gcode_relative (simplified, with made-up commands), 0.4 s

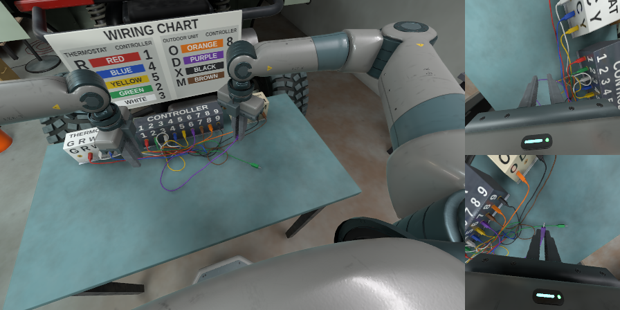R 534 -183 131, 0 0 -100, -81 -59 0, 11. L 552 156 117, 0 0 -100, 97 -26 0, 25. Base. Camera 125 -23 635, 55 -18 -82, -32 -95 0

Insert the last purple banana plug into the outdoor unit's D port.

T1 G91 G1 X64.5 Y-56.5 Z-15.2 A-0.6 B-0.7 C30.6 S0.0
T2 G91 G1 X-46.3 Y-58.0 Z-1.3 A0.0 B-0.1 C35.2 S24.6
